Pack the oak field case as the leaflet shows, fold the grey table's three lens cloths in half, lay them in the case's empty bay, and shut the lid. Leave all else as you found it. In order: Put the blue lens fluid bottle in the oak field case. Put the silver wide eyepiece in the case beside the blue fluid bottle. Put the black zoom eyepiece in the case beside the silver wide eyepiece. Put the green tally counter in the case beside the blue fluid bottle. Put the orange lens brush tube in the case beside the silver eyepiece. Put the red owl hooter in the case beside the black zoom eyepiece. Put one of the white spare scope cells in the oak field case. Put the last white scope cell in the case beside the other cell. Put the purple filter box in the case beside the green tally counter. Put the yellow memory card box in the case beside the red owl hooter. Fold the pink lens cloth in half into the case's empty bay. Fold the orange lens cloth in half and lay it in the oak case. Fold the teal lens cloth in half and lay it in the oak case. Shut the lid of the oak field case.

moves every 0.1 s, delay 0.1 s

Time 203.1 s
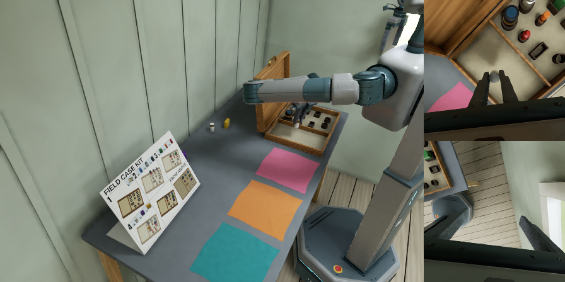C537 R758662691500600500581500559128e823627645 L619732600491598519592501540024e548658546

L556498535500507499500
L555498536500507499500e542505558
L555498536501507499500
L555498536501507500500
L555499536501507500500
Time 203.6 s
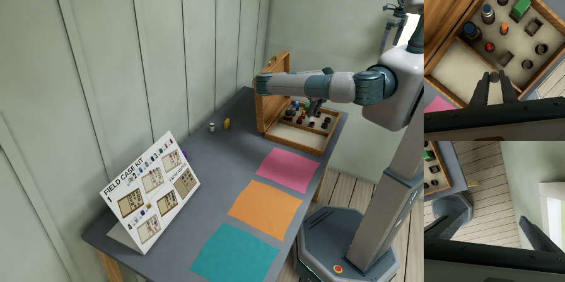C537 R758662691500600500581500559128e823627645 L642731615493598519595500530024e565661571

L554499537501506500500
L552500536501506499500e549500540
L548500534501505499500
L544501531501504499500
L537505527501503500500
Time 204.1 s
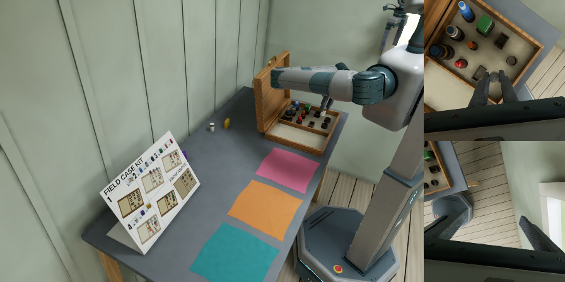C537 R758662691500600500581500559128e822627645 L664732630495598520598500522024e585662589

L531510522501502500500
L523514516
L516515511
L509512506
L505509503
